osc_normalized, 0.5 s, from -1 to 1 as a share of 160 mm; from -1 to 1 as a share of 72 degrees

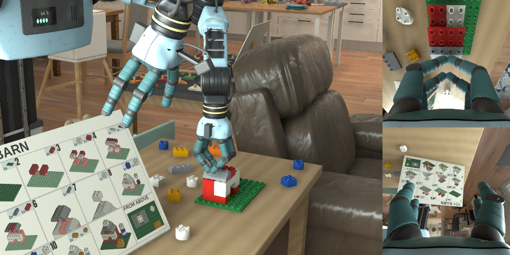R 531 -235 381, -39 -4 -92, 10 -99 0, 112, tips 19 -66 131, 19 66 131, -19 66 131, -19 -66 131. L 434 199 104, 0 1 -100, 100 10 0, 0, tips 19 9 127, 19 -5 126, -19 -7 127, -19 7 127. Base. Camera 1071 -958 626, -50 81 -30, 85 52 1

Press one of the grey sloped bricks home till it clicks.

[-0.006, -0.003, 0.002, 0.000, 0.000, 0.000, -1.00, 0.000, 0.000, 0.000, 0.000, 0.000, 0.000, 0.000, 0.000, 0.000, 0.000, 0.000, 0.000, -0.002, -0.004, -0.094, 0.000, 0.000, 0.000, 0.61, 0.001, 0.060, 0.024, 0.000, -0.085, 0.037, 0.000, -0.067, 0.032, 0.000, 0.066, 0.032, 0.000, 0.000, 0.000]
